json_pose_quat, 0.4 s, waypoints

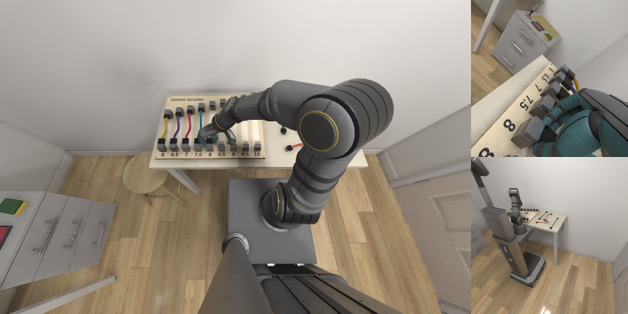R 317 265 850, -1 2 -100, 5 100 1, 20, tips 9 24 104, 17 57 105, 4 58 106. Base. Head 0 66. Camera -1 159 1415, 41 0 -91, 0 -100 0
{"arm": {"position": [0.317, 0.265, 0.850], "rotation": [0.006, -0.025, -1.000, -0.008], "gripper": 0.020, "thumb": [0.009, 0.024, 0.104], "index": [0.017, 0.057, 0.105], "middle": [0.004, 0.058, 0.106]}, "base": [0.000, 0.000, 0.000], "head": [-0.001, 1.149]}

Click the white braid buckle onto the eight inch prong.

{"arm": {"position": [0.318, 0.265, 0.850], "rotation": [0.004, -0.022, -1.000, -0.007], "gripper": 0.029, "thumb": [0.009, 0.020, 0.104], "index": [0.017, 0.060, 0.105], "middle": [0.004, 0.062, 0.106]}}
